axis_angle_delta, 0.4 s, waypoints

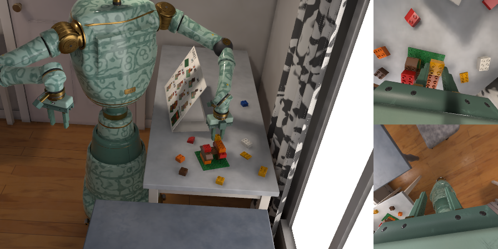R 303 -399 310, 0 0 -100, -81 -59 0, 45. L 495 254 92, 0 1 -100, 35 94 0, 30. Base. Camera 1537 -829 1265, -61 52 -60, 61 79 7

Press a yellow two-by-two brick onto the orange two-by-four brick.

right position: 0.0 0.0 0.0
left position: 0.4 -0.3 -0.5; rotation: 0.46 0.89 -0.07 0.5; gripper: 2.1
base: 0.0 0.0 0.0
